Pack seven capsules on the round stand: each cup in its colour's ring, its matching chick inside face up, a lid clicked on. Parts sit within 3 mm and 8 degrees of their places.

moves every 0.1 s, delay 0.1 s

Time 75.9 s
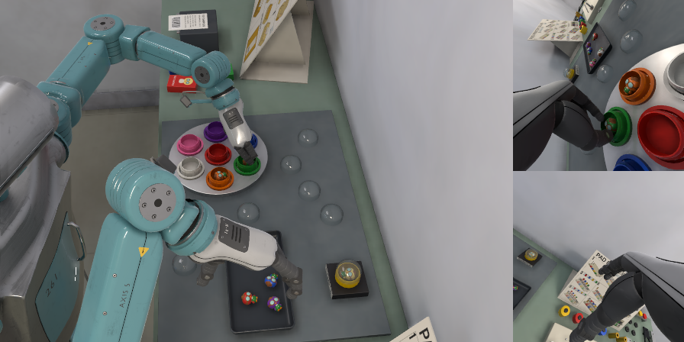C549 R498666348500600500600500494096t515488623i521606624m504606625e447668304 L495747481528595511464500593009t516470624i515437626m507456572e412701531

L504500501t500496500i501505500
L503501501t500496500
L502502501i500502500
L500503500i500503499
L498502499m500500498
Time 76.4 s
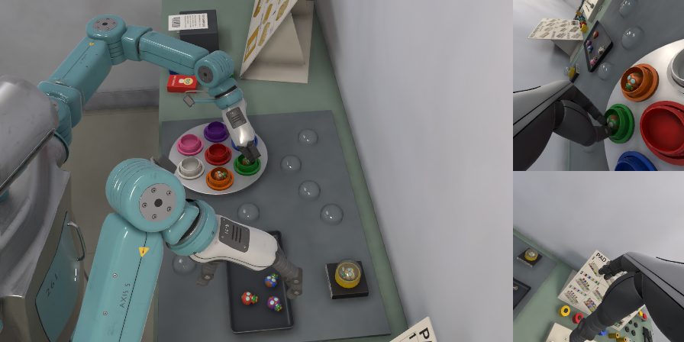C549 R498666348500600500600500494096t515488623i521606624m504606625e447668304 L497747481528595511464500593000t516464624i516444626m507457574e414701531

L496501499t500499500i500499500m500500501
L496501499
L498499499t499500500i500496500
L500497500t500501500i500497500
L501493499t500506500i499492500
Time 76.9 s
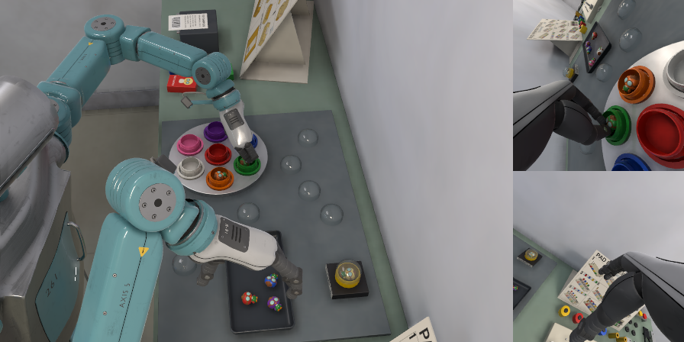C549 R498666348500600500600500494096t515488623i521606624m504606625e447668304 L495748481528595511464500593000t515462624i516444625m507457575e413701531

L501491497t500507500
L501490488500498500500
L504489473500497500500
L506491460500496500500
L507496452500494500500e530500490
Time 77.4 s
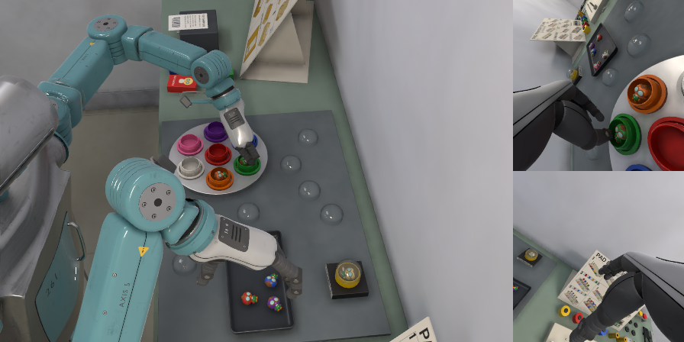C549 R498666348500600500600500494096t515488623i521606624m504606625e447668304 L496743475527595511462500592008t515469624i515436625m507457575e416701530

L507500448500494499500
L507503447500494499500
L507506447499494500500
L507507447499494500500
L507507447500494500500e541503470
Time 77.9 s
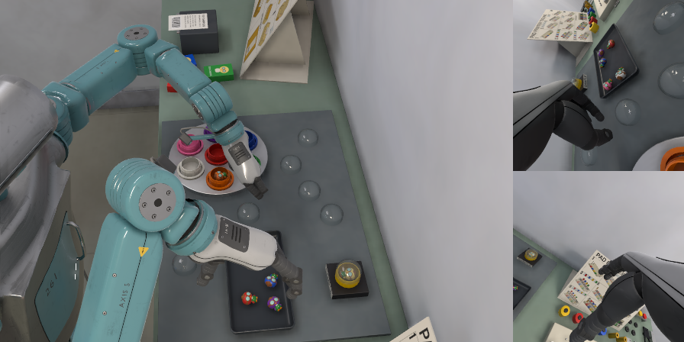C549 R498666348500600500600500494096t515488623i521606624m504606625e447668304 L500743449526595515452500588008t515470624i515436625m507457575e435703521

L507507448500494500500
L506506456499495500500
L504505468499496500500
L502504482
L501502492
